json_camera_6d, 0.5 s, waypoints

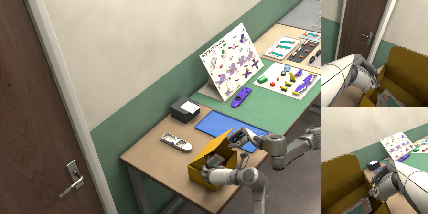R 314 166 1808, -75 47 46, -2 -71 70, 6, tips 16 38 135, 26 64 137, 6 57 136, -11 54 131. L 208 265 1708, -19 -5 98, 97 -16 18, 6, tips 17 -41 135, 26 -67 137, 7 -60 136, -11 -58 131. Base. Camera 2218, -15 -77 -62
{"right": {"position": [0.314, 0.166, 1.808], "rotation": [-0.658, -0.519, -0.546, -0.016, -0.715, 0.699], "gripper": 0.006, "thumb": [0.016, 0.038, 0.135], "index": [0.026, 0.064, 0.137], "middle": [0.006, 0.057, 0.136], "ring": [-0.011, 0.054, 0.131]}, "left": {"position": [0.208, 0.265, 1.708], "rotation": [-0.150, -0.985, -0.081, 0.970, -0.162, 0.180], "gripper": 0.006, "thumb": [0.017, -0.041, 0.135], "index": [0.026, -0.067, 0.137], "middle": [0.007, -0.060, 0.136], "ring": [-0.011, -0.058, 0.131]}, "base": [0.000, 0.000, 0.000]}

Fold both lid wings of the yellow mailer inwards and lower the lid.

{"right": {"position": [0.313, 0.169, 1.808], "rotation": [-0.663, -0.513, -0.546, -0.027, -0.712, 0.702], "gripper": 0.000, "thumb": [0.017, 0.045, 0.133], "index": [0.024, 0.055, 0.134], "middle": [0.006, 0.056, 0.136], "ring": [-0.011, 0.054, 0.131]}, "left": {"position": [0.209, 0.266, 1.707], "rotation": [-0.147, -0.986, -0.074, 0.973, -0.158, 0.170], "gripper": 0.010, "thumb": [0.017, -0.039, 0.136], "index": [0.026, -0.069, 0.137], "middle": [0.007, -0.062, 0.136], "ring": [-0.011, -0.060, 0.131]}, "base": [0.000, 0.000, 0.000]}
